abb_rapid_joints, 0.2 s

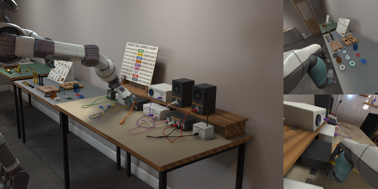R joints 97 11 -119 56 -115 84 -20, 880 -162 822, 32 -5 -95, -13 -99 1, 11, tips 24 36 133, 26 81 135, 9 54 93. L joints 123 79 -120 123 -130 95 -38, 569 513 1036, 25 0 -97, 0 -100 0, 11, tips 24 -36 133, 26 -80 135, 8 -54 93. Torso joints 524. Base. Camera -507 -2199 1571, 57 78 -26, 81 -59 0
T_ROB_R: MoveAbsJ [97.3,11.3,-119.5,56.3,-115.4,83.8,-20.0], vmax, fine, tool0;
T_ROB_R: g_MoveTo 11.2;
T_ROB_R: Set_thumb [24.2,35.8,133.3];
T_ROB_R: Set_index [25.8,80.7,135.2];
T_ROB_R: Set_middle [8.7,54.1,93.2];
T_ROB_L: MoveAbsJ [122.6,78.5,-120.2,123.5,-129.7,95.2,-37.9], vmax, fine, tool0;
T_ROB_L: g_MoveTo 11.0;
T_ROB_L: Set_thumb [24.1,-35.8,133.2];
T_ROB_L: Set_index [25.9,-80.2,135.0];
T_ROB_L: Set_middle [8.5,-54.2,93.1];
Set_torso [524.4];
Set_base [0.0,0.0,0.0];

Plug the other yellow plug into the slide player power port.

T_ROB_R: MoveAbsJ [97.8,11.8,-119.4,57.5,-115.3,84.3,-19.6], vmax, fine, tool0;
T_ROB_R: g_MoveTo 10.6;
T_ROB_R: Set_thumb [24.3,35.8,133.1];
T_ROB_R: Set_middle [8.0,54.6,93.1];
T_ROB_L: Set_thumb [24.2,-36.0,133.0];
T_ROB_L: Set_index [25.5,-80.5,135.6];
T_ROB_L: Set_middle [8.5,-54.2,93.2];
Set_base [0.0,0.1,0.0];
